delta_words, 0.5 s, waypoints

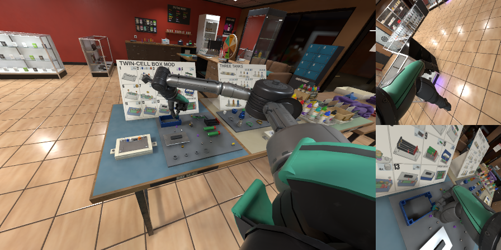R -30 323 526, 1 100 2, 56 -2 83, 2, tips 15 35 125, 16 59 126, 7 45 63, -10 43 56, -22 42 51. L -543 101 -4, 0 100 0, 95 0 -31, 96, tips 15 12 123, 21 -106 124, 4 -106 125, -13 -107 122, -28 -104 102. Base. Head -40 30. Camera 398, 5 59 81, 100 -9 0

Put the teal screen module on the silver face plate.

R left 85 up 9 near 77 ccw 26 close 2t501511497i502489496m500500500r500501500l500500500 L right 0 cw 1 B500500500
